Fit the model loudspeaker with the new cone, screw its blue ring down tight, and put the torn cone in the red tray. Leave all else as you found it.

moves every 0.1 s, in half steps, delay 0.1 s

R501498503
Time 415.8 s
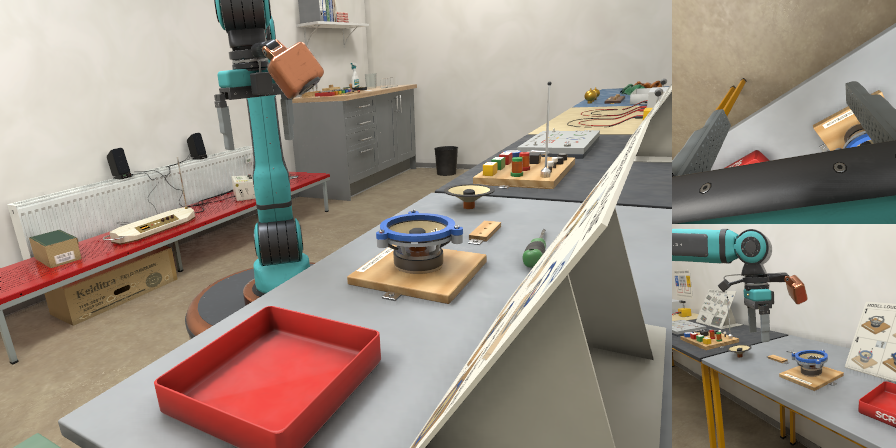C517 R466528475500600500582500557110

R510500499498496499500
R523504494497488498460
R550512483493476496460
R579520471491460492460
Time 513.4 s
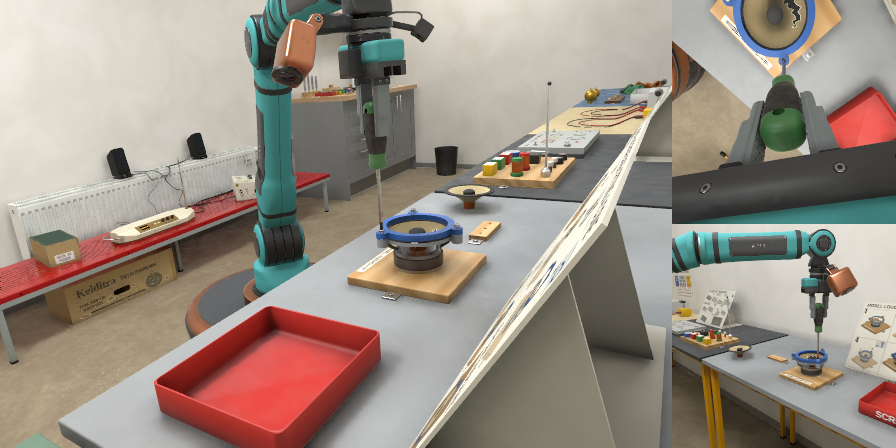C517 R516523438500600500564500423031

R502504501500358500500
R500504500500358500500
R499504502500358500500
R501504503500360500500
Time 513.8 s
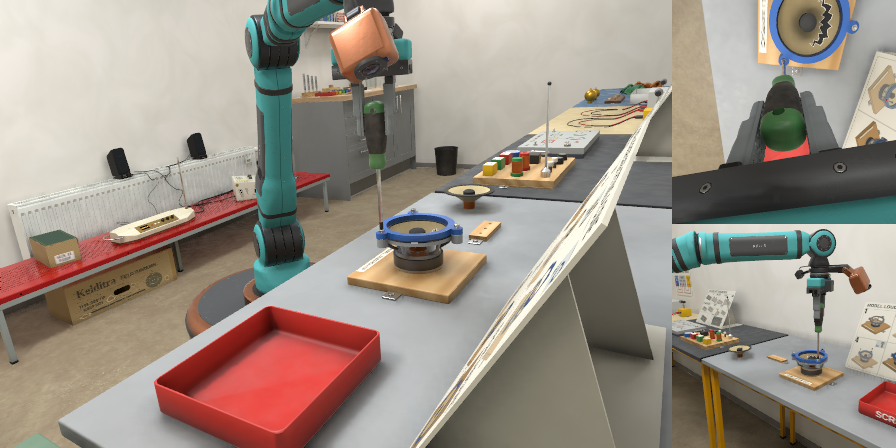C517 R516523438500600500600500494031

R501504503500360500500
R501504503500360500500
R501504503500358500500
R501504503500358500500
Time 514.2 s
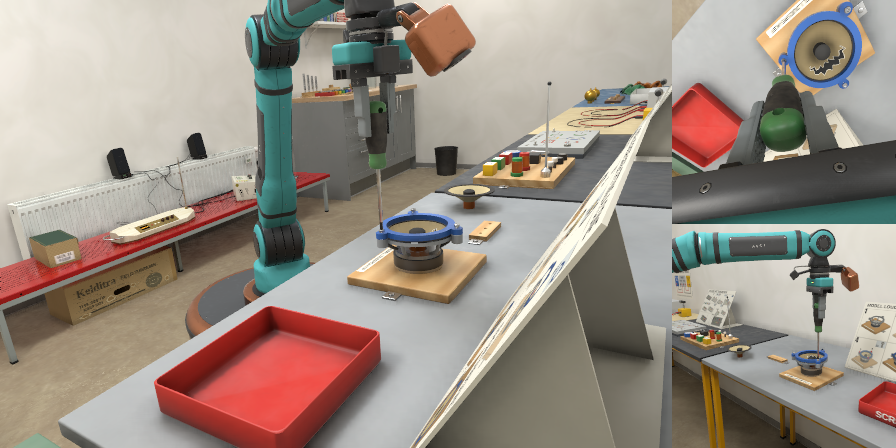C517 R516523438500600500573500568031

R501504503500358500500
R501504503500360500500
R499504502500360500500
R499504502500360500500
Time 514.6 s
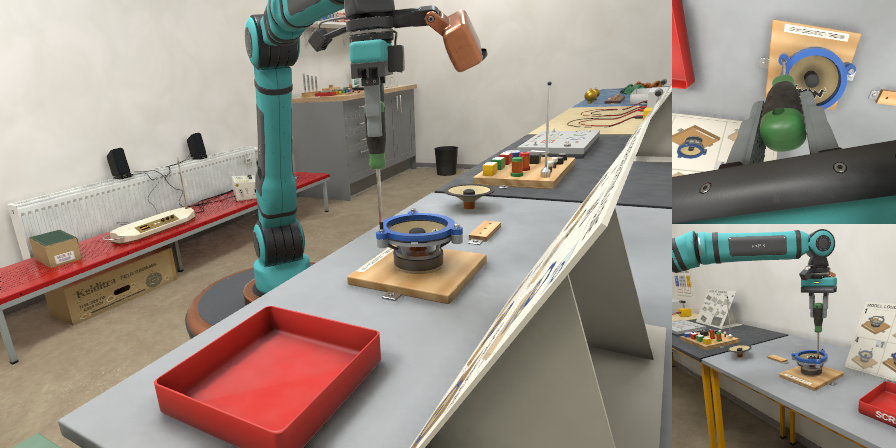C517 R516523438500600500501500600031

R499504502500358500500
R501504503500358500500
R501504503500358500500
R501504503499358502500
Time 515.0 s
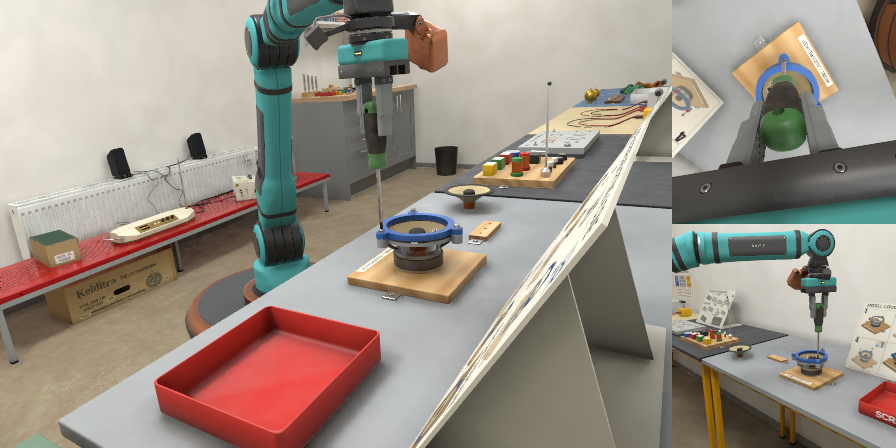C517 R516523439501600500428500569031

R499502502500370500500
R499492502500412500500
R499486502500468500500
R501484503499542502500
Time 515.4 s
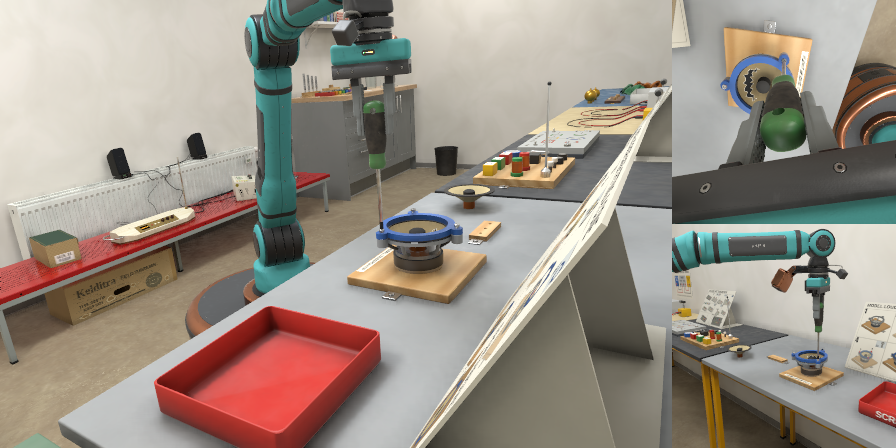C517 R516523438500600501402500519031

R501486503499596502500
R501492503500628500500
R502498501498636499500
R502498501498638499500
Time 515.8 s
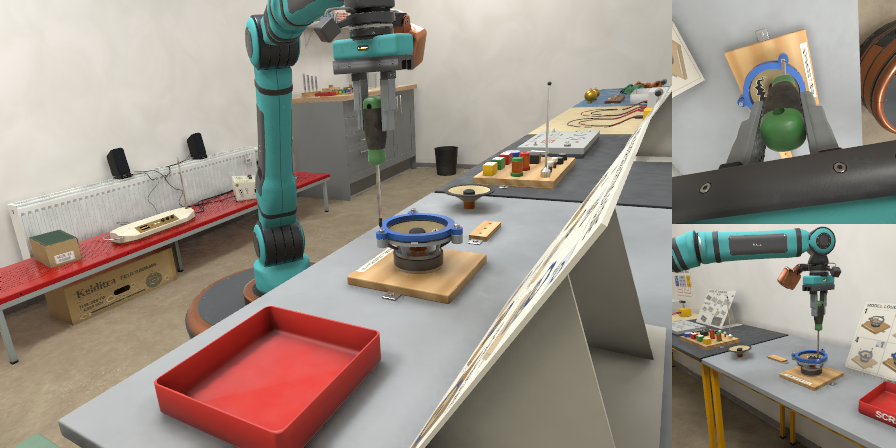C517 R516521438500600501432499573031

R502496501498640499500
R500496500500640500500
R499496502500640500500
R499496502500640500500
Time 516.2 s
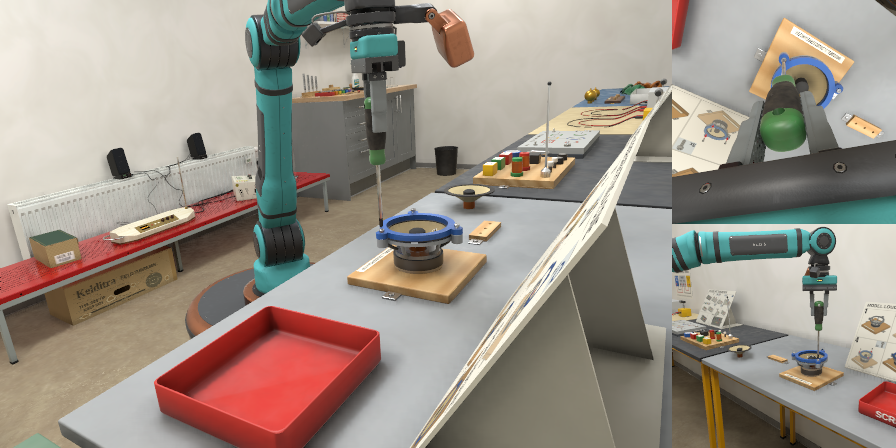C517 R516521438500600501506499600031

R499496502498640499500
R499496502497640501500
R499498502497640501500
R498496503499640502500
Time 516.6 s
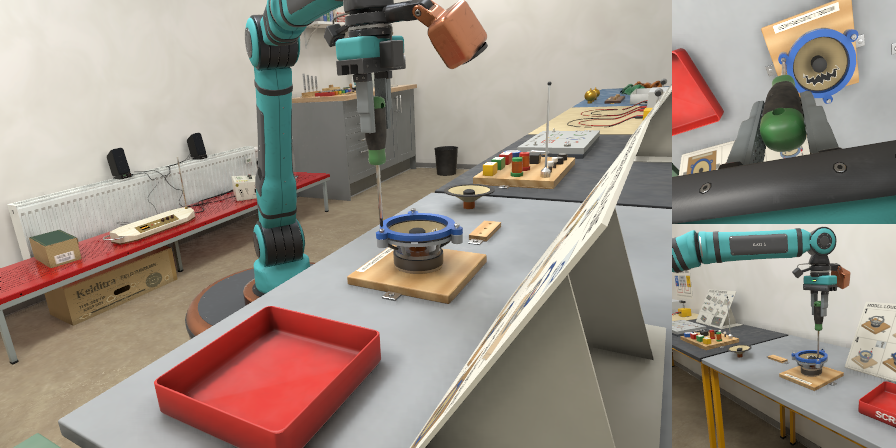C517 R516521438500600501570499572031

R498496503500640500500
R498496503500640500500
R498498503500640500500
R498498503499640502500
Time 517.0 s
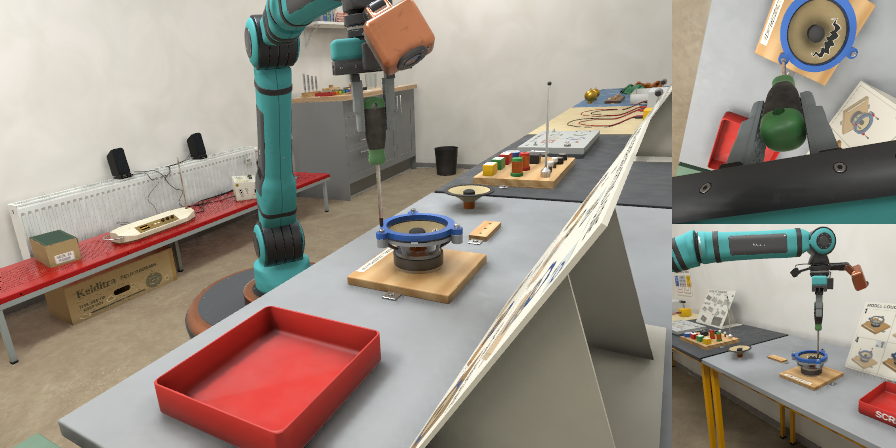C517 R516521438501600500599499488031

R498498503501640503500
R499496504502640501500
R501496503502640501500
R501496503500640500500
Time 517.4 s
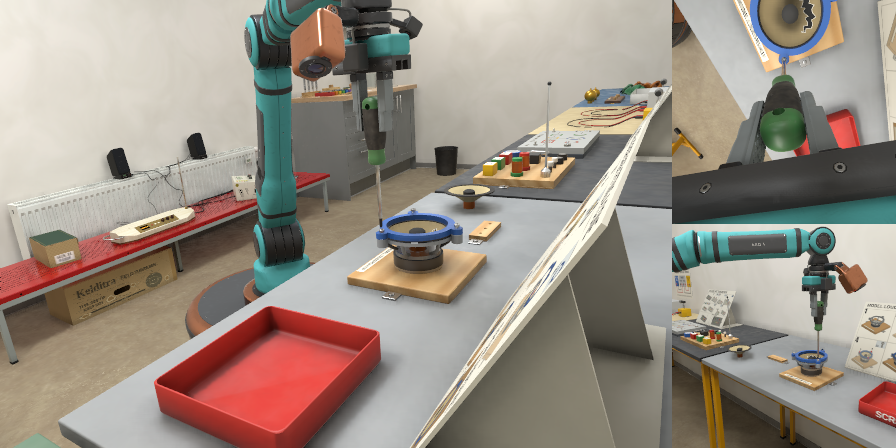C517 R516521438501600500560500420031

R499502504500640500500
R501510506502640501500
R501516506502600501500
R501512503502514501500
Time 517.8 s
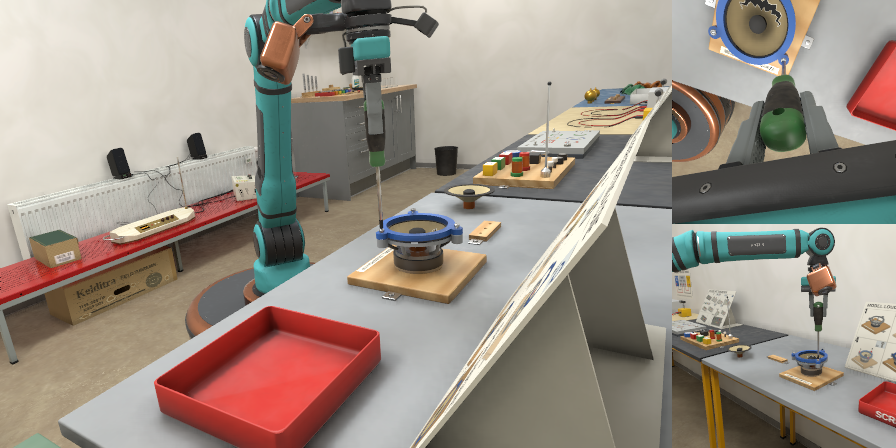C517 R516523438500600500486500401031

R500506500500430500500
R500504500500378500500
R500504500500362500500
R500504500500358500500
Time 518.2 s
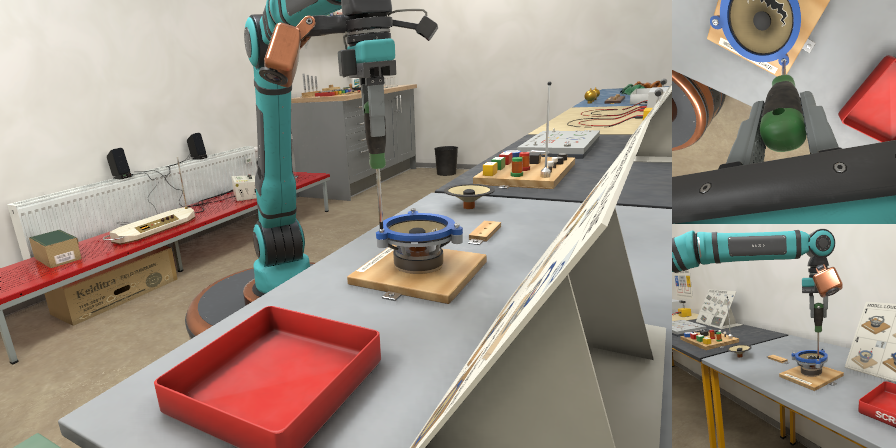C517 R516523438500600500526500403031

R500504500500358500500
R502504501500358500500
R502504501500358500500
R501504503498358499500
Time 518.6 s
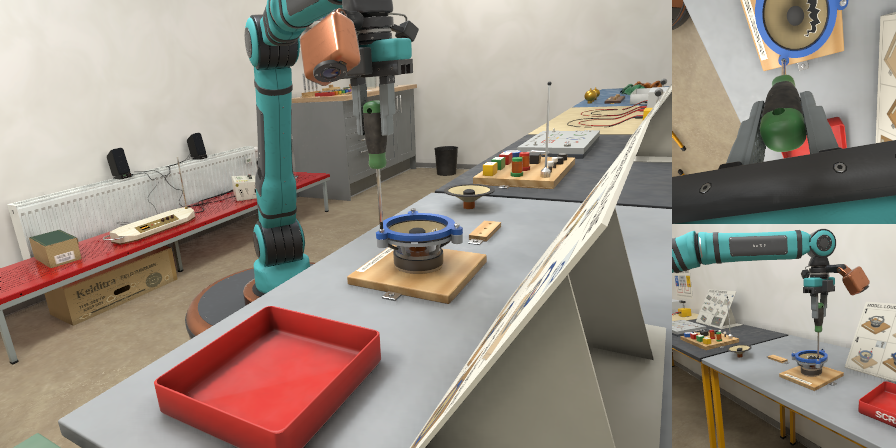C517 R516523438500600500588500452031

R501504503500356500500
R501504503500356500500
R501504503500356500500
R501504503500358500500
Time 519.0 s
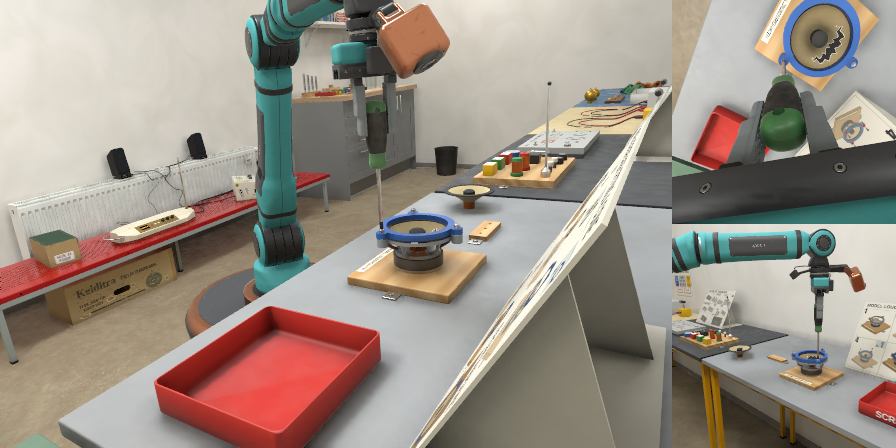C517 R516523438500600500591500541031

R501504503500358500500
R501504503500358500500
R501504503500358500500
R499504502500358500500
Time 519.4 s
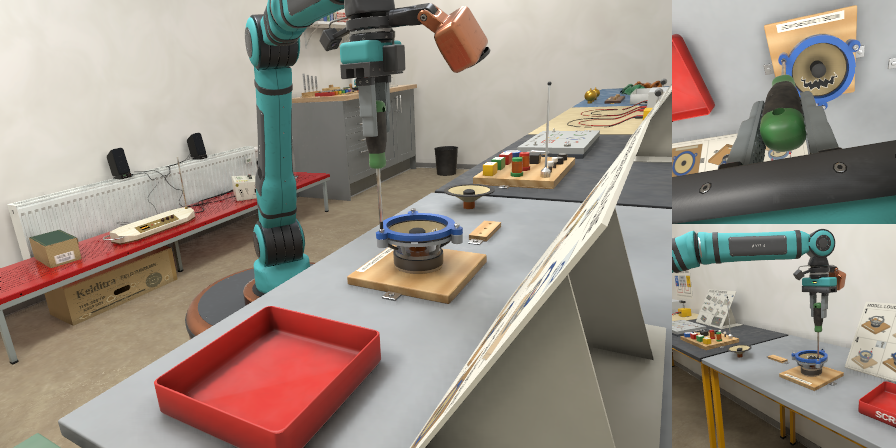C517 R516523438500600500533500594031

R499504502500358500500
R499504502500358500500
R501504503500356500500
R501504503500356500500
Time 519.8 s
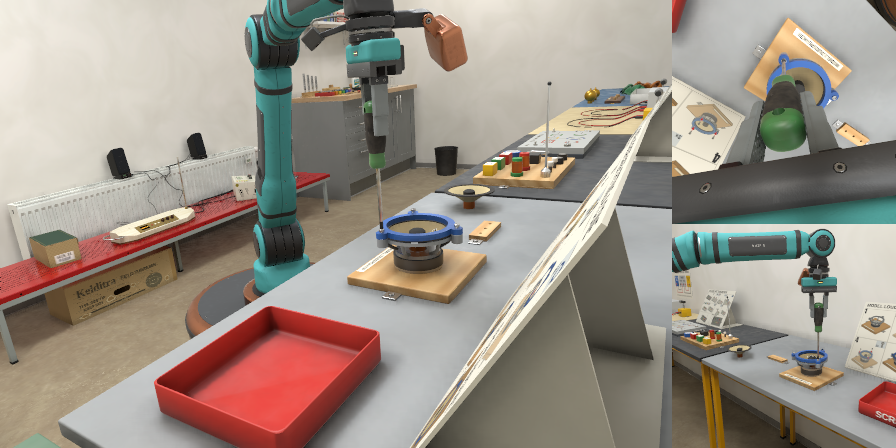C517 R516523438501600500454500589031

R501504503500356500500
R499504502500356500500
R499504502500384500500
R499504502500428500500
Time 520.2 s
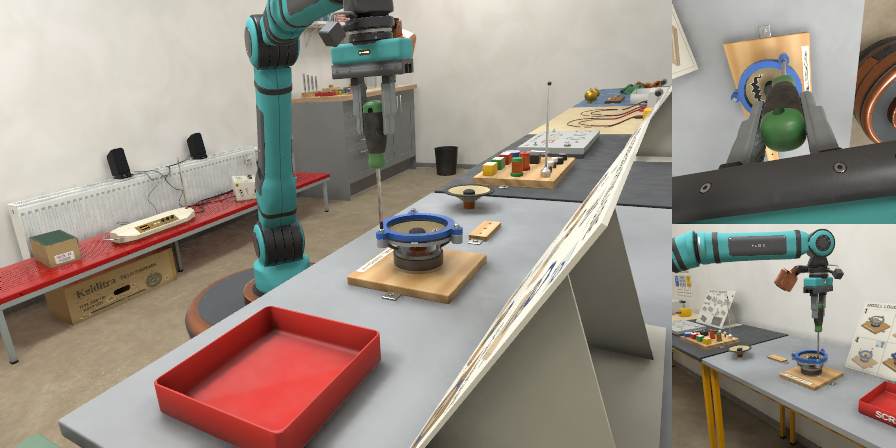C517 R516523439501600500404500530031

hold
hold
hold
hold
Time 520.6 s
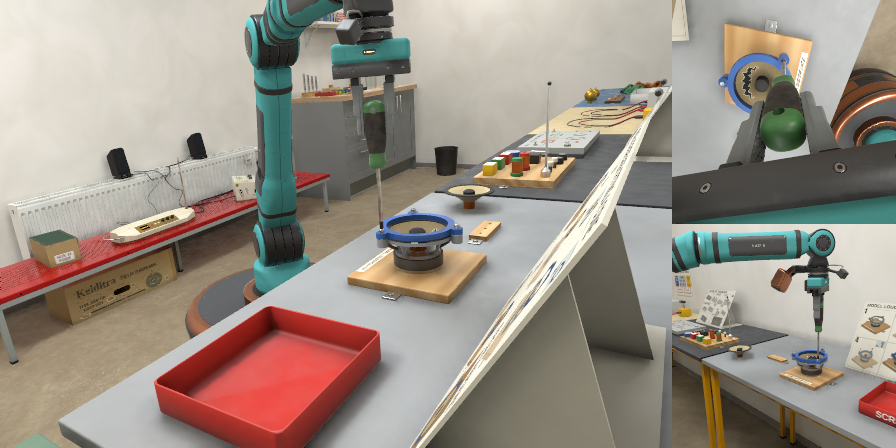C517 R516523439500600500401500517031

R501494503
R501486503500506500500
R501484503500544500500
R501486503500590500500
R501492503500624500500
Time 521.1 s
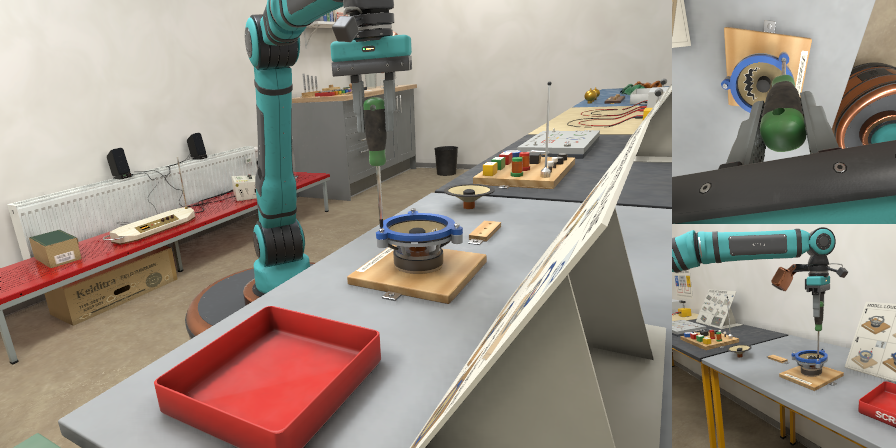C517 R516521439500600501407500537031

R502496501500636500500
R502496501498638499500
R502496501498640499500
R500496500498640499500
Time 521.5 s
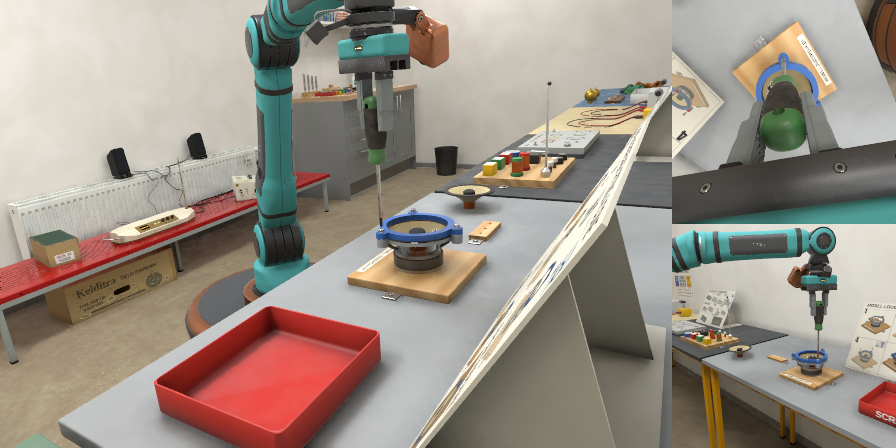C517 R516521438500600500462500592031

R499498502500640500500
R499498502500640500500
R499498502499640502500
R499496502499640502500
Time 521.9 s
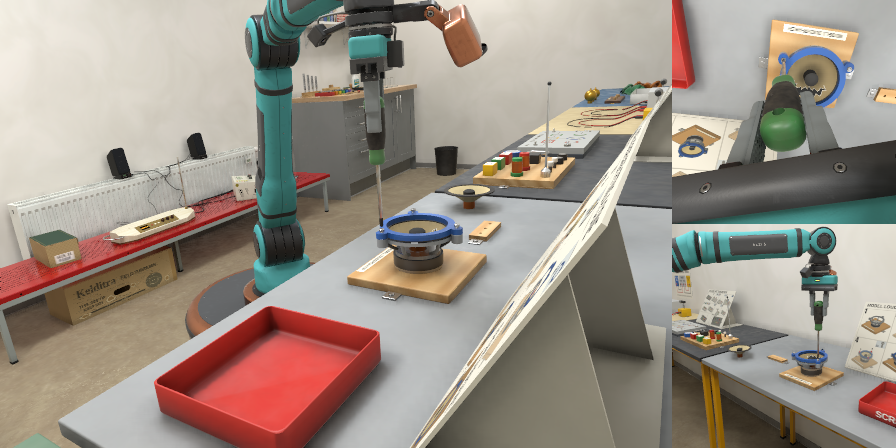C517 R516521438500600501531499595031

R499496502499640502500
R499496502500640500500
R498496503500640500500
R498496503499640502500
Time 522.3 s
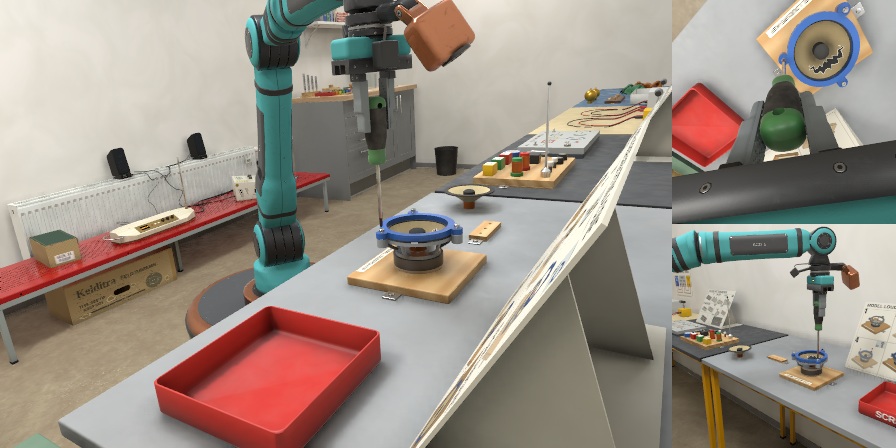C517 R516521438501600501594499533031

R498496503499640502500
R498496503499640502500
R498498503499640502500
R499498504500640500500
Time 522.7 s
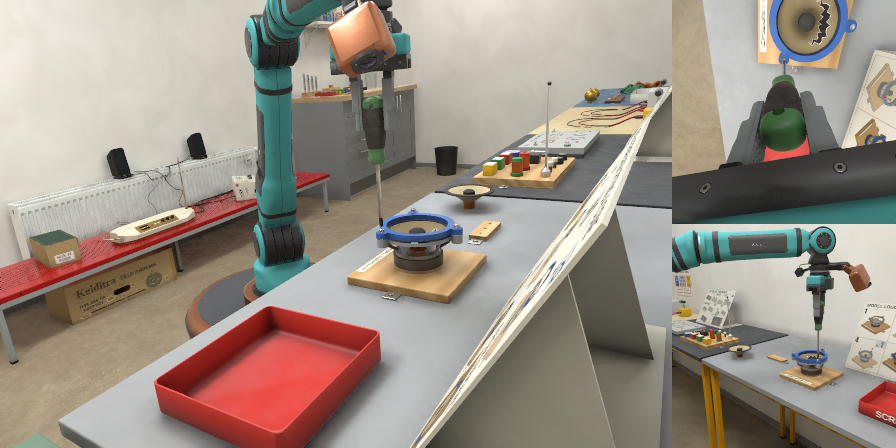C517 R516521438501600500589499454031

R499498504500640500500
R499496504502640501500
R499500504502640501500
R501508503502640501500
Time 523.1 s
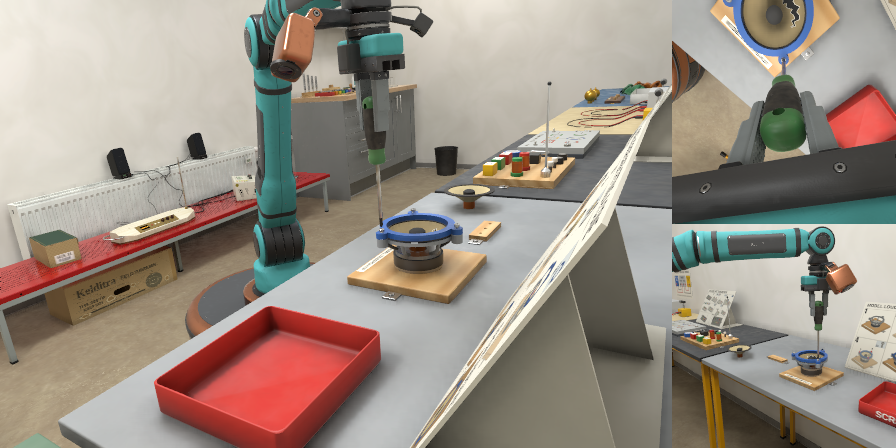C517 R515521438500600500527500404031

R502516504502614501500
R501512503500532500500
R500506500500446500500
R500504500500386500500
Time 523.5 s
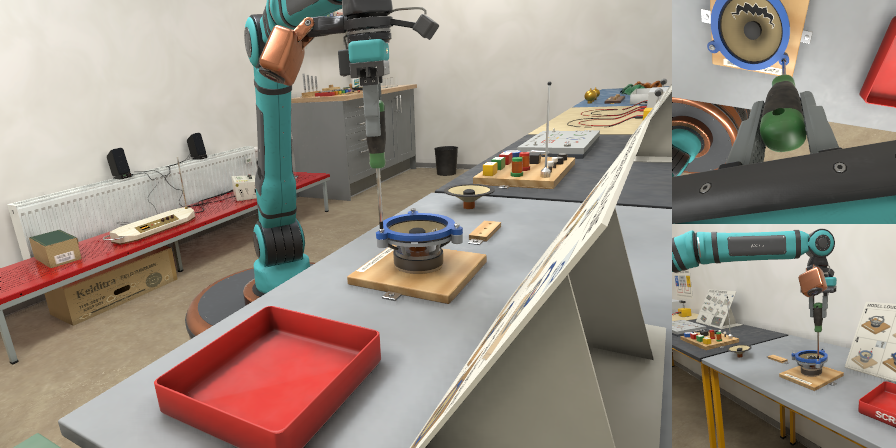C517 R515523438500600500494500400031

R500504500500364500500
R502504501500358500500
R502504501500358500500
R502504501500358500500
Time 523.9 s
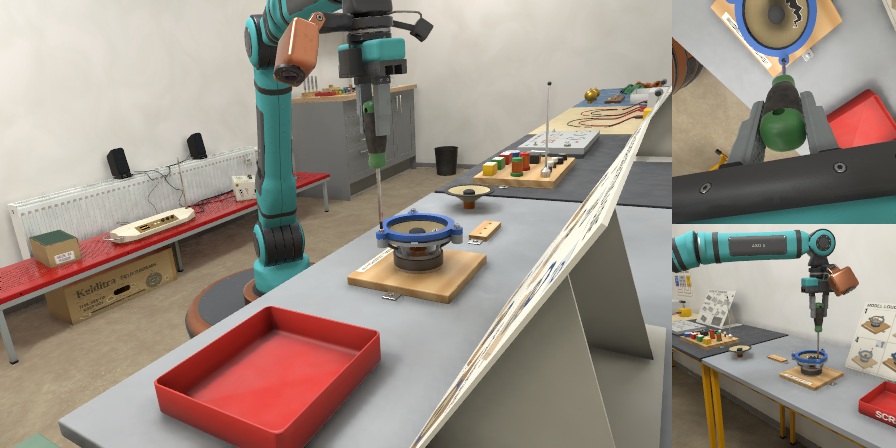C517 R516523438500600500566500425031

R501504503500358500500
R501504503498356499500
R501504503500356500500
R502504501500358500500
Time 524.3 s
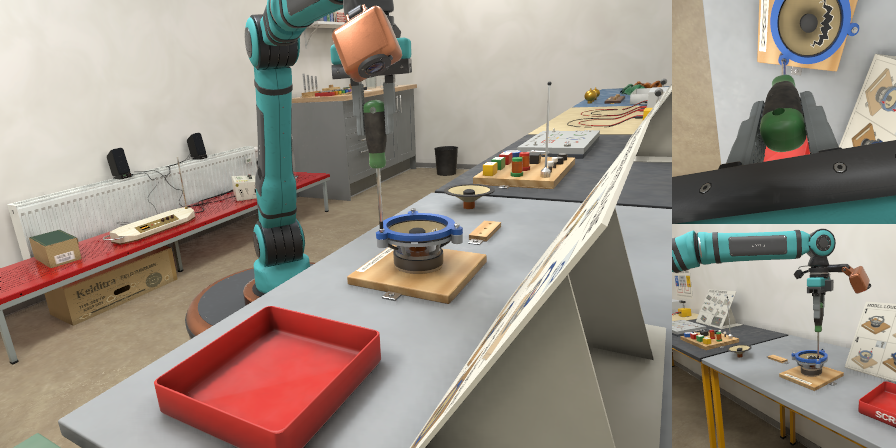C517 R516523438500600500600500497031

R502504501500358500500
R501504503500358500500
R501504503500356500500
R501504503500358500500
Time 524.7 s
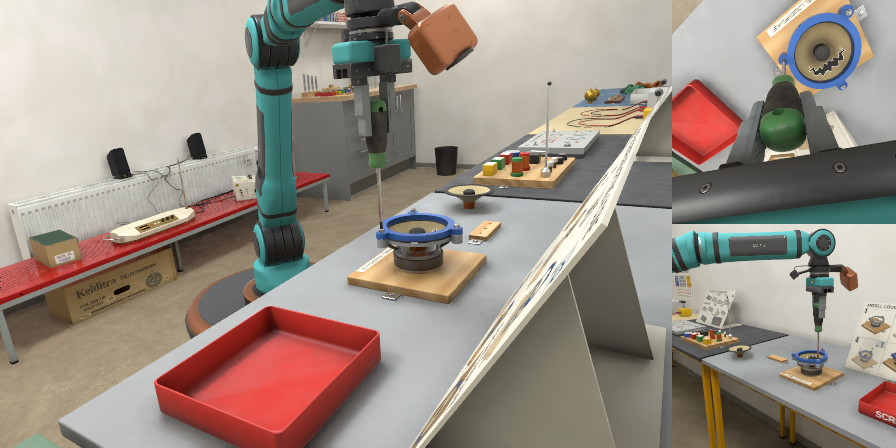C517 R516523438500600500571500571031

R499504502500358500500
R499504502500358500500
R499504502500356500500
R501504503500356500500
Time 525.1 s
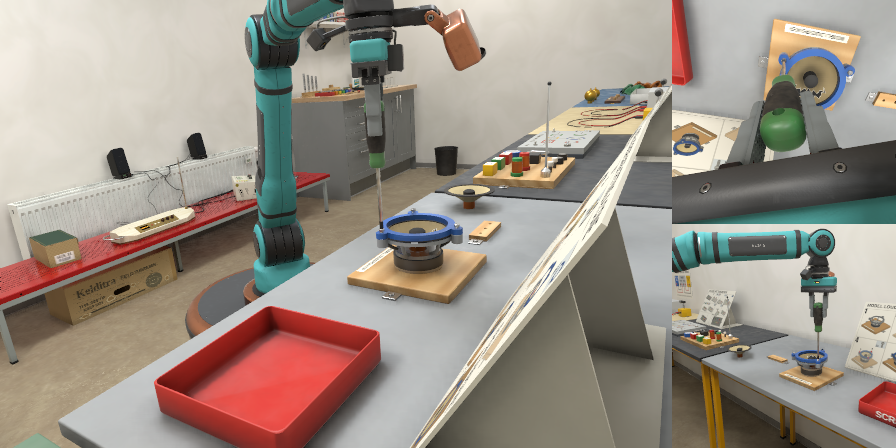C517 R516523438501600500497500600031

R501504503500358500500
R501504503500358500500
R499504502500358500500
R499504502500356500500
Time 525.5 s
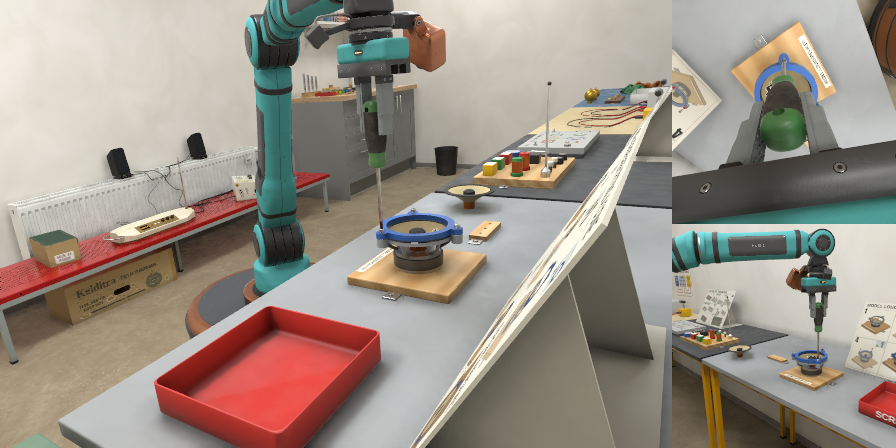C517 R516523439501600500425500567031

R499500502500376500500
R501490503499418502500
R501486503499482502500
R501484503499552502500
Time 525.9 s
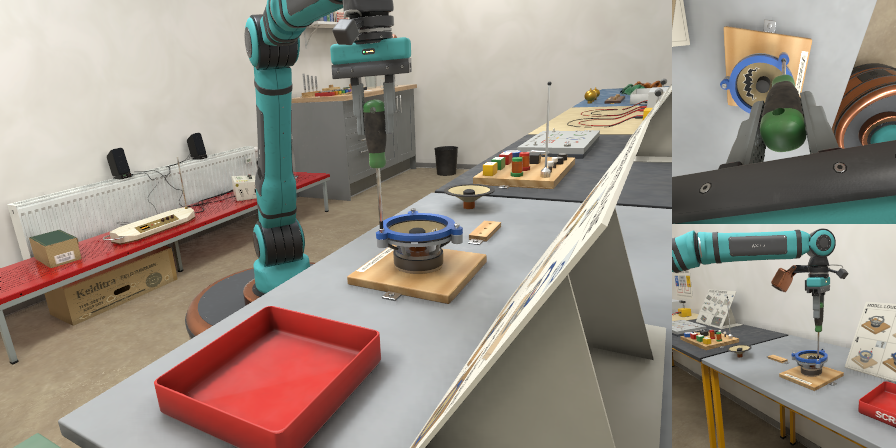C517 R516522438500600501402500520031

R501488503498604499500
R501494503498630499500
R502496501498638499500
R500496500500638500500
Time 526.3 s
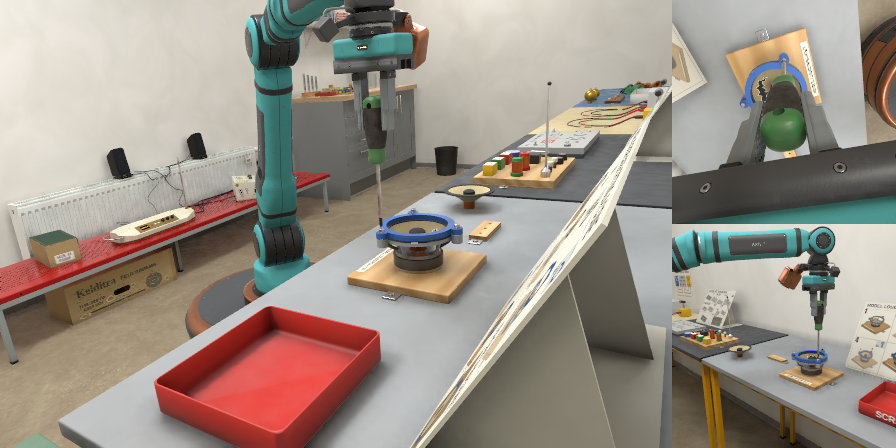C517 R516521438500600500434500575031

R500496500500640500500
R500498500498640499500
R499496502498640499500
R499496502498640499500
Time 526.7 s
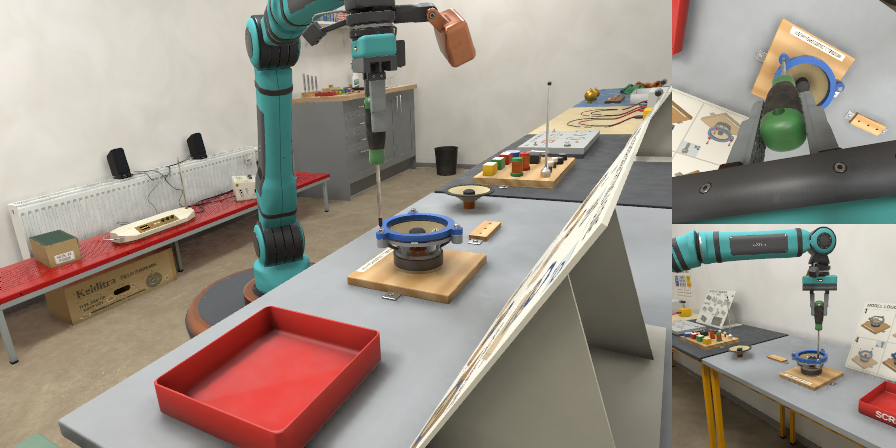C517 R516521438500600500510500600031

R499496502500640500500
R499498502500640500500
R499496502499640502500
R498496503499640502500
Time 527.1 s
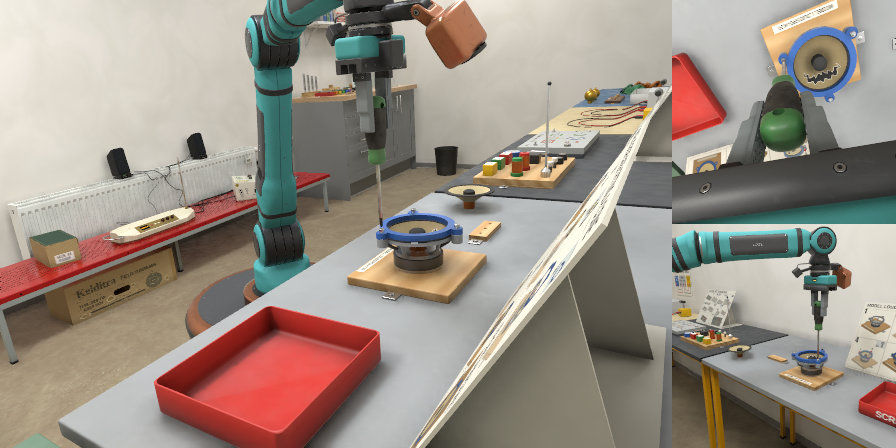C517 R516521438500600501579499561031

R498496503499640502500
R498496503499640502500
R498496503499640502500
R499496504500640500500
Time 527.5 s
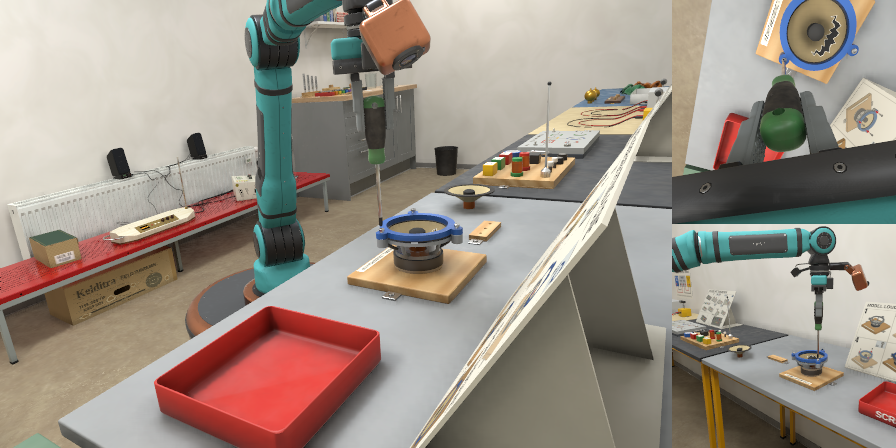C517 R516521438500600500599500484031

R499498504500640500500
R501498503500640500500
R501498503502640501500
R499498504502640501500
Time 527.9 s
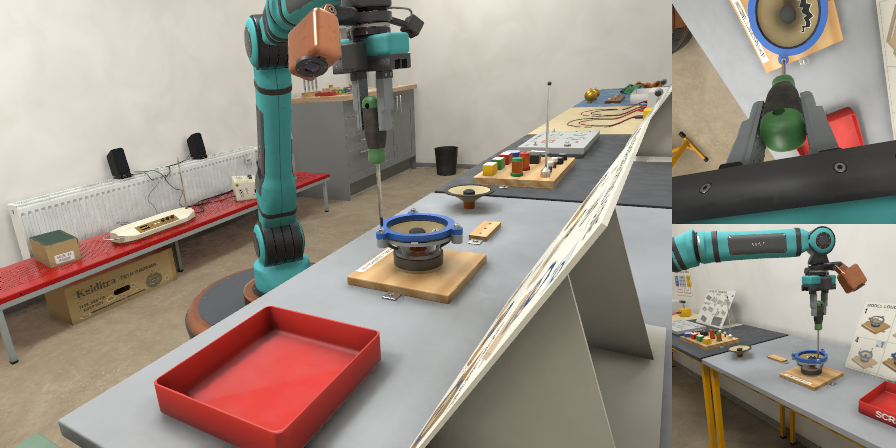C517 R516521438501600500556499417031

R499496504502640501500
R499496504502640501500
R501496503500612500500
R501498503500570500500
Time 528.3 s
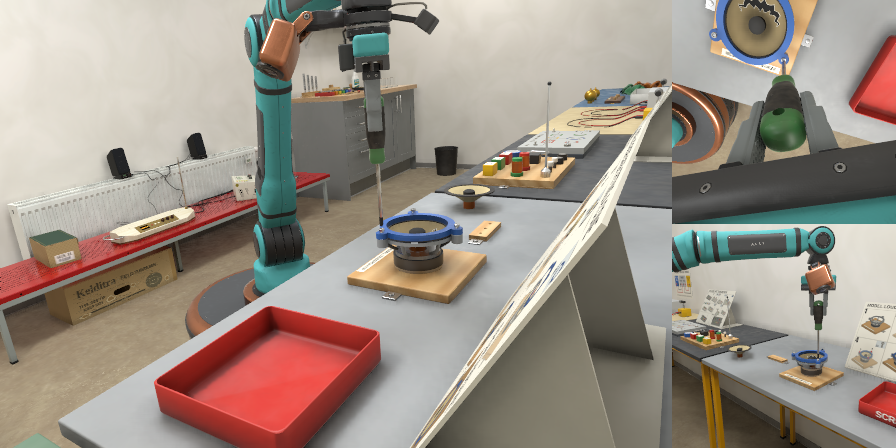C517 R516521438500600500481500402031

hold
hold
hold
hold
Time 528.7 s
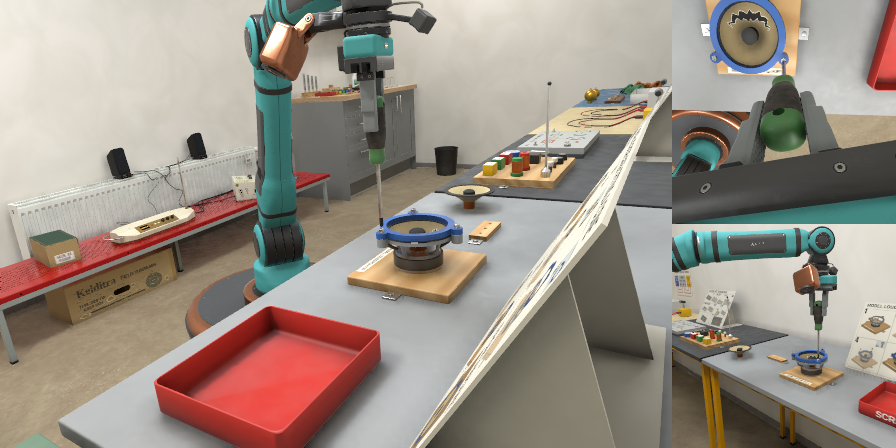C517 R516521438500600500469500405031

R501506503
R501514503500492500500
R501514503500454500500
R499506502500412500500
R500504500500378500500
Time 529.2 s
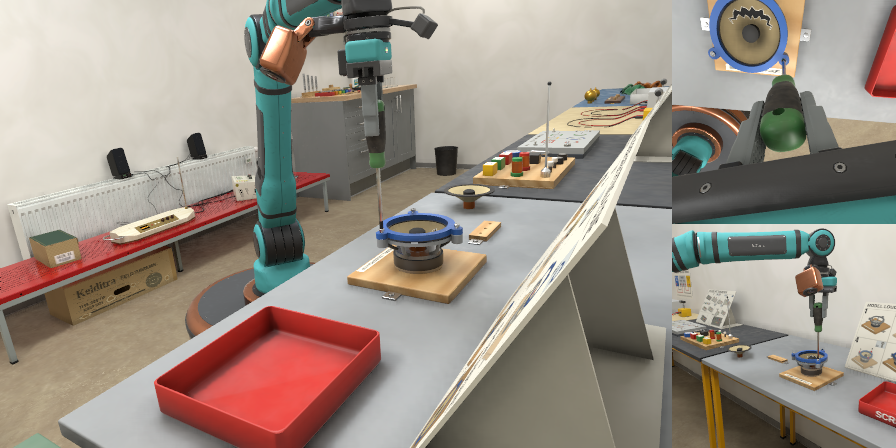C517 R516523438500600500489500401031

R500504500500364500500
R502504501499360502500
R502504501500358500500
R501504503500358500500
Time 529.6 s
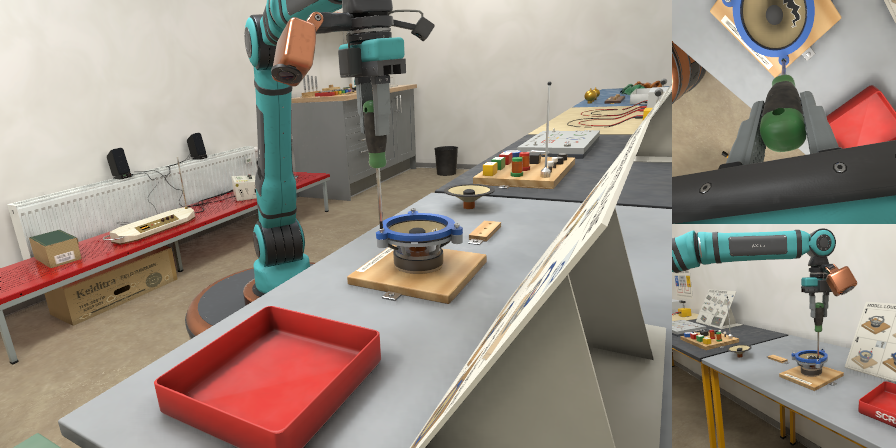C517 R516523438500600500563500422031

R499504502500358500500
R501504503500364500500
R501504503500376500500
R502504501500390500500
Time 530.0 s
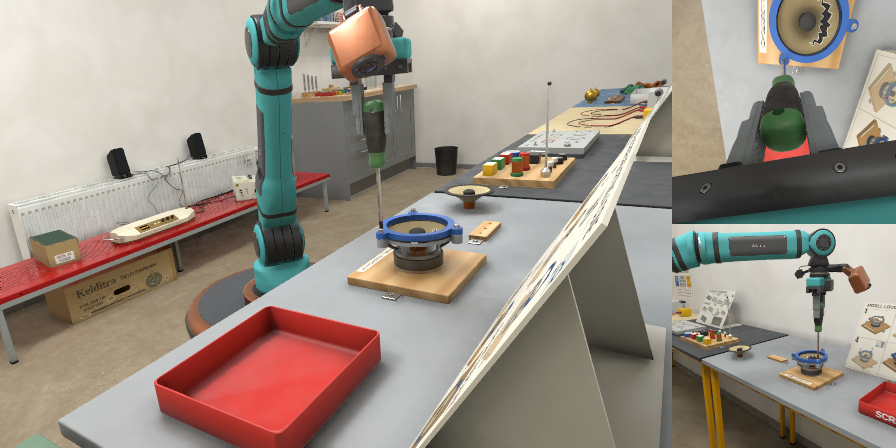C517 R516523438500600500598500481031

R502504501500398500500
R501504503500402500500
R501504503500402500500
R501504503500404500500
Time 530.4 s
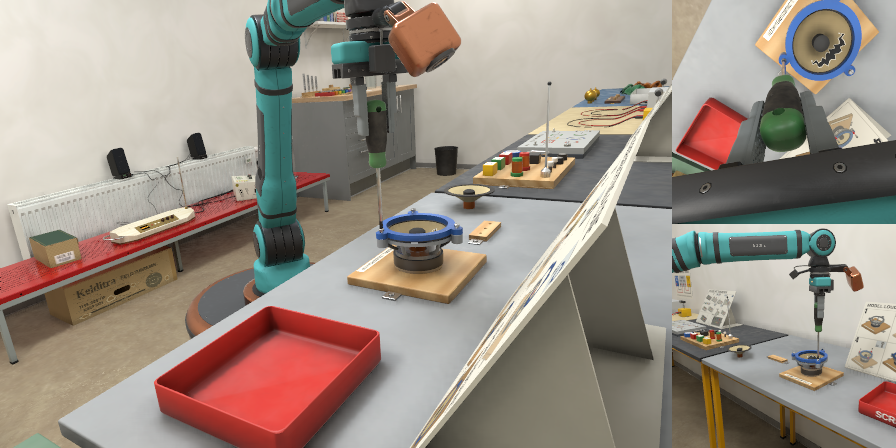C517 R516523438500600500589500546031

R501504503500404500500
R501504503500404500500
R501504503500402500500
R501504503500402500500
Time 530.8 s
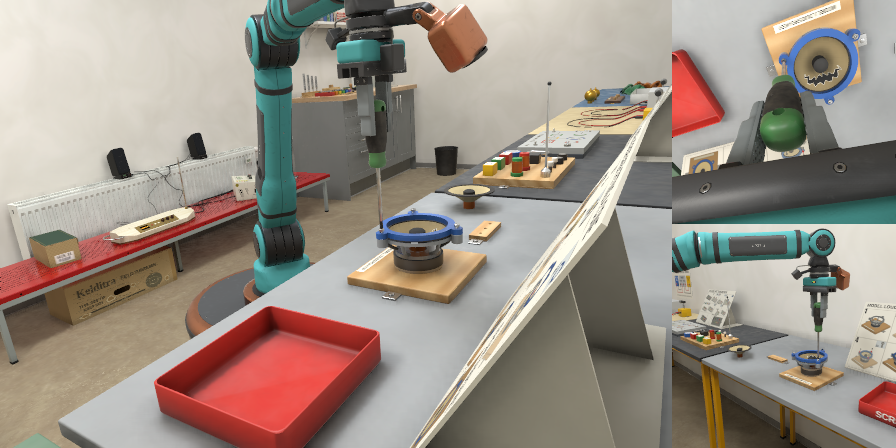C517 R516523438500600500551500586031

R501504503500402500500
R501504503500404500500
R501504503500404500500
R501504503502404501500
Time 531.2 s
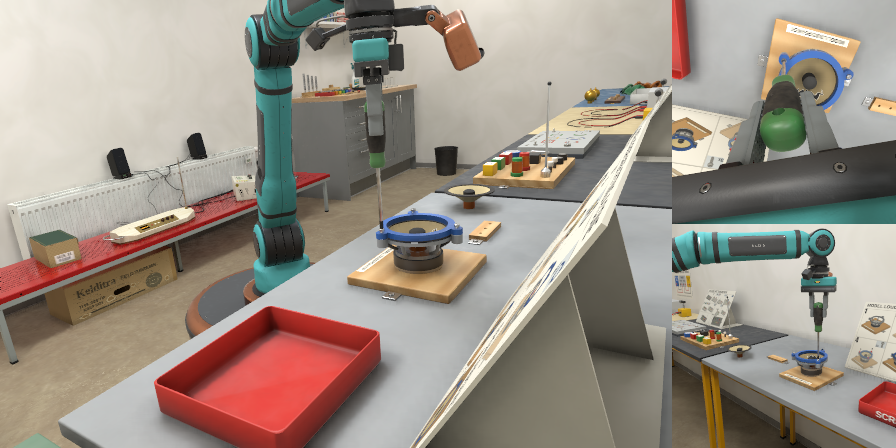C517 R516523438500600500498500600031

R501504503502402501500
R501504503500402500500
R501504503500402500500
R498504503500404500500
